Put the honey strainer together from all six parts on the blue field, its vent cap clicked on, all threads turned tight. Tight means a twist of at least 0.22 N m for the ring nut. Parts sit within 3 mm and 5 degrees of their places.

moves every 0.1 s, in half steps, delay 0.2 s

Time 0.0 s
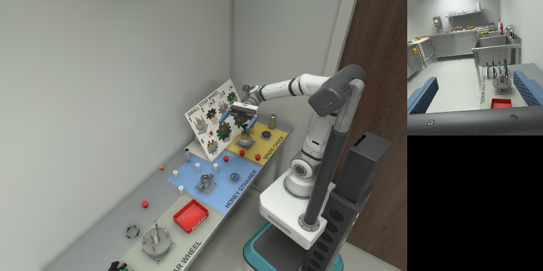C540 R516673465449507414414505551110e607631456

hold
B496500500
B486500500
B473500500
B463500500
B460500500
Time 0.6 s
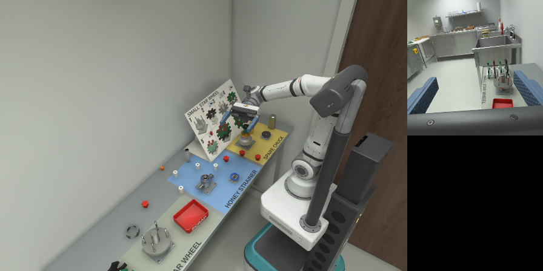C540 R518673462449507414414505551110e608631455

B464500500
B474500501
hold
hold
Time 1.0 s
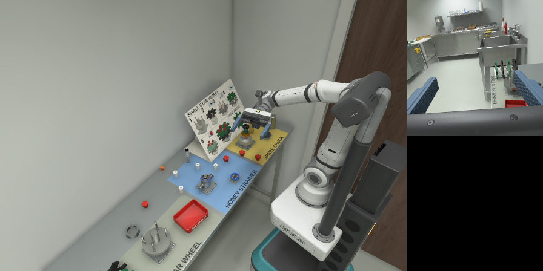C540 R529673451449507414414505551110e618631444

hold
hold
hold
hold
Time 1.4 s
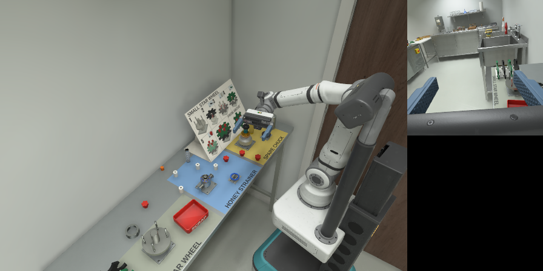C540 R529673450449507414414505551110e620631442

hold
hold
R501510504500500500460 B500500500
R500526511501500499460
R500550520504502499460
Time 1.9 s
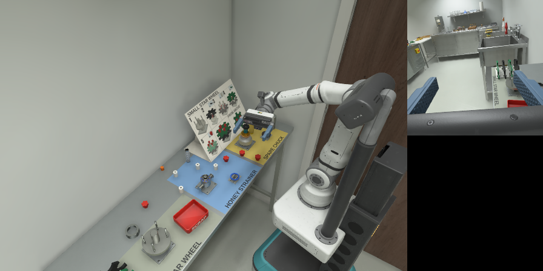C540 R530673450449507414414505551110e620631442

R499572527510504496460
R499594535517506491465
R499606541523506486500
R499612544527508484500
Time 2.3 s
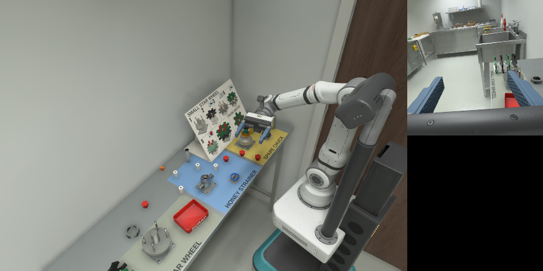C540 R530680453448509415415504552092e616630445

R500612542528510483500
R500612542530510482500
R499612544530510482500
R499612547530510482500
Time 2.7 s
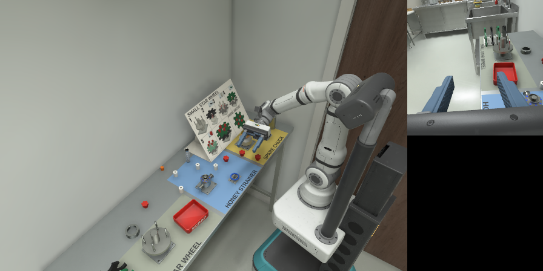C540 R529704462445529421418503558062e610630453

R500612545530510482500
R502612544527508482500
R502610544524508482500
R502600541520508486500
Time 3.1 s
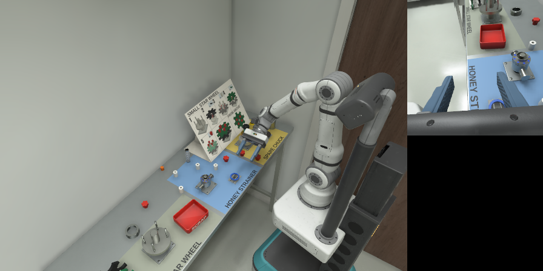C540 R529727471445550433423501564062e603631460

R502584535516506490500
R501562524
R500540517
R501518507501500499500
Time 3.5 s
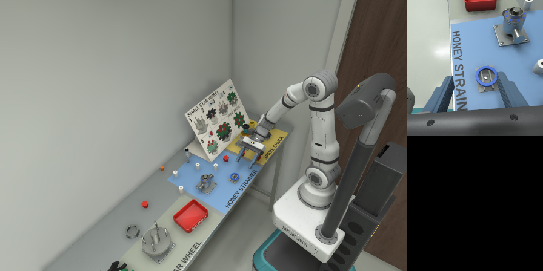C540 R530745478448563442426500567062e595634470

hold
hold
hold
hold
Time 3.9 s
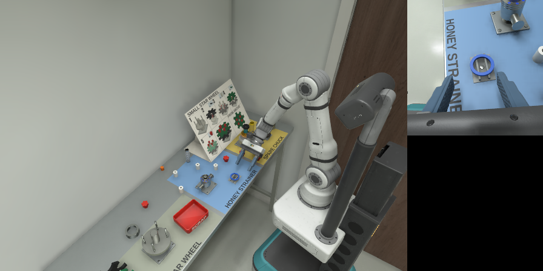C540 R530752481449565444426500568062e592636475

R490504496
R480508492
R466518483
R458524478
R459528473
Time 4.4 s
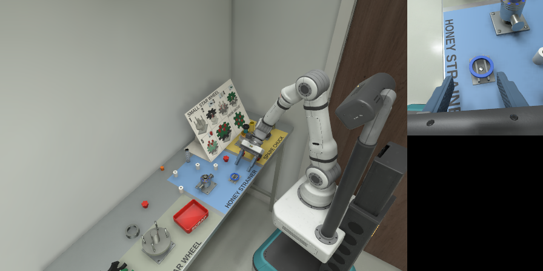C540 R528753480449566444426500568062e590636475

R467526476
R480520480501502501500
R487514487
R493508493
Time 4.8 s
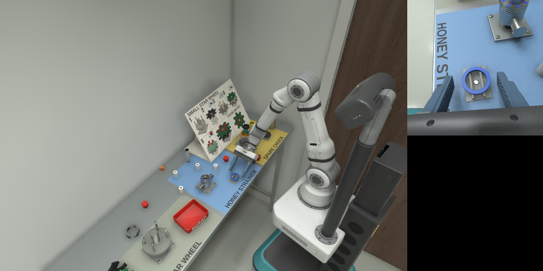C540 R520758476449566444426500567062e583639477

hold
hold
R503498500500500500479
hold
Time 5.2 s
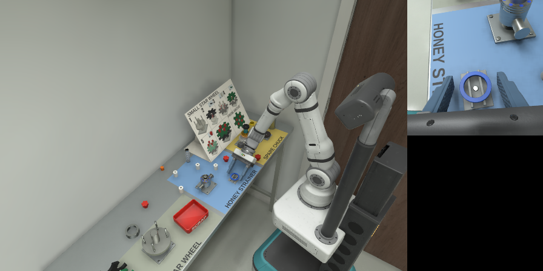C540 R518760474448566445427499568062e581640477

R500500500
hold
hold
hold
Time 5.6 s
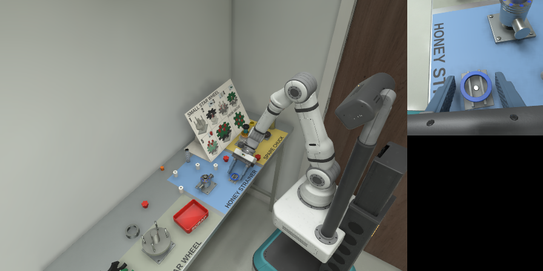C540 R518760474448566445427499568057e581640477

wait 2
R500486500
R497472500
R484450493500502500500
R467438485500506500500
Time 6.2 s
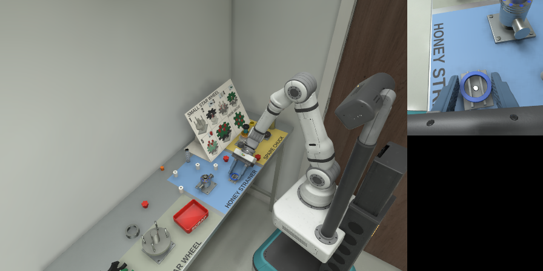C540 R518759474448566445427499568046e582639477

R452442478500518500500
R445456476500530500500
R442468476500536500500
R441472480500538500500
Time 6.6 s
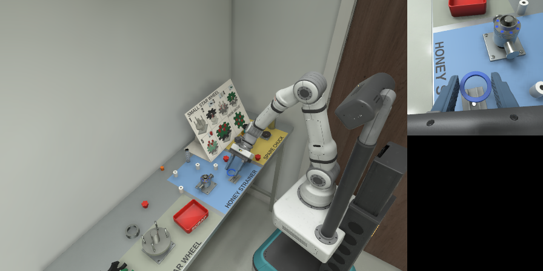C540 R513749471446566448430499572046e588635468

R439474482499540501500
R436476485499542501500
R435478489501540501500
R434480490501538501500
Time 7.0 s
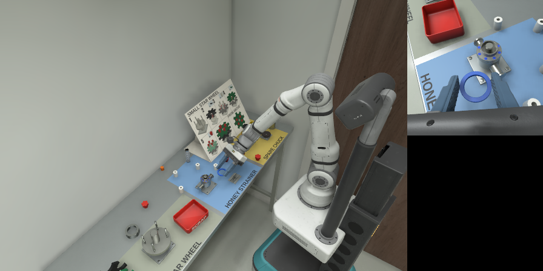C540 R501743467434566463451500587046e592633460

R435490492500528500500
R438500492500518500500
R458514494500510500500
R479520499
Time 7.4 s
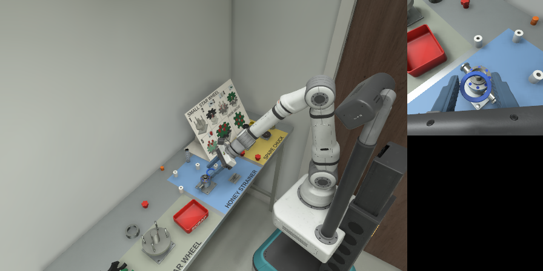C540 R488739465427565481475500597046e591633456

R496514501
R499506501
hold
hold
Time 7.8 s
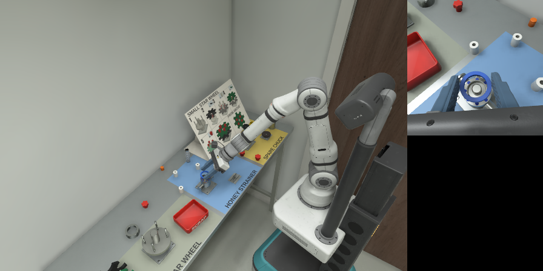C540 R482742464426565484479500598046e585635457

hold
R501506499
R503514500
R500520500
R499520501
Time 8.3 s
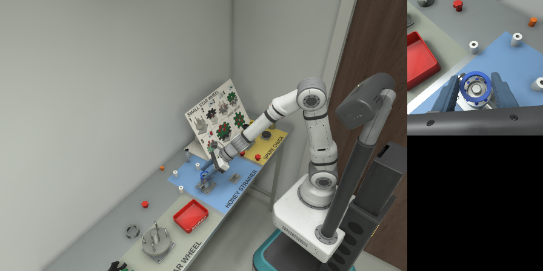C540 R482743464426565484479500598046e584635457

R500520500
R503518500
hold
R500506500
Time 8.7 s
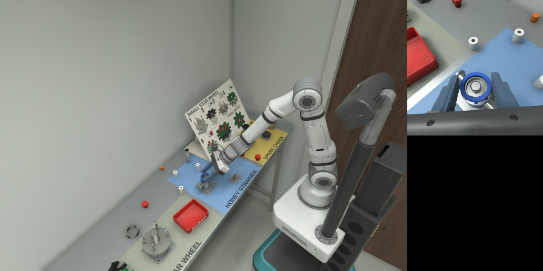C540 R482747464426565484479500598046e581636458

hold
hold
hold
R499500499501500499516
